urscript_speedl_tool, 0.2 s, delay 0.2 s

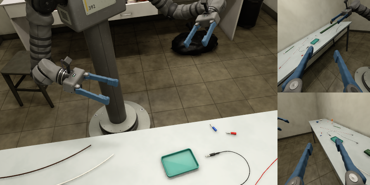R -149 544 548, 94 24 -24, -22 -10 -97, 87. L 211 536 815, -51 31 -81, -69 41 59, 78. Camera 740, -6 71 70, 100 8 0

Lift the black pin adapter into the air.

speedl(in_tool([0.001, 0.030, 0.226, -0.11, -0.23, 0.08]), a=5) # right
rq_move(98) # right
speedl(in_tool([-0.082, -0.080, 0.144, 0.18, -0.36, 0.47]), a=5) # left
rq_move(123) # left
